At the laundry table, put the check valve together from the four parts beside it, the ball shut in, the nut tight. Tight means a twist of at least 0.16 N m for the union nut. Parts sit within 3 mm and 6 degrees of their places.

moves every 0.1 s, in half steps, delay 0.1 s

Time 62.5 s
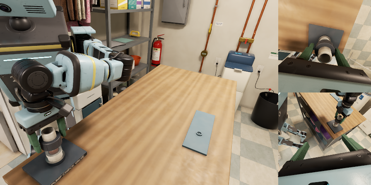C529 R363556342571564527557468424110e272575347 L439598340500600500454499411068e485557401

L500498500500418500500
L500500500500440500500
L500500500500466500500
hold
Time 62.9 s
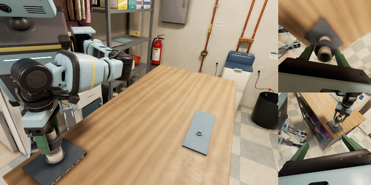C529 R363556342571564527557468424110e272575347 L439598340500600500513500401068e485556401

hold
L500500500500502500460
L500500500500500500460
L500500500500500500460
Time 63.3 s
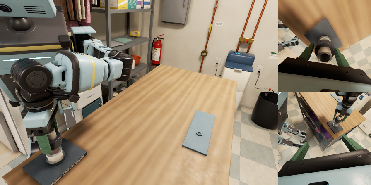C529 R363556342571564527557468424110e272575347 L439598340500600500518500402068e485556401

L500500502500500500460
L500500502500504500490
L500500502500524500490
L500500502500548500490
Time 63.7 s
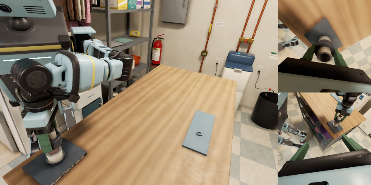C529 R363556342571564527557468424110e272575347 L439598340500600500517500401057e485556401

L500500502500574500500
L500500502500592500500
L500502502502600498500
L500502502502602498500
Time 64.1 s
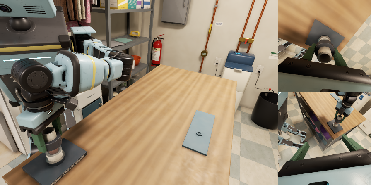C529 R363556342571564527557468424110e272575347 L439598340500600499467499406057e485556401

L500502502500602498500
L500502502500602498500
L500502502500602498500
L500502502500602498500
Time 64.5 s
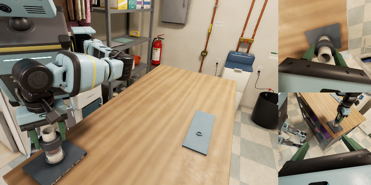C529 R363556342571564527557468424110e272575347 L439598340499600500411499455057e485556401

L500502502500602496500
L500502502500602496500
L500502502500602496500
L500502502500602496500
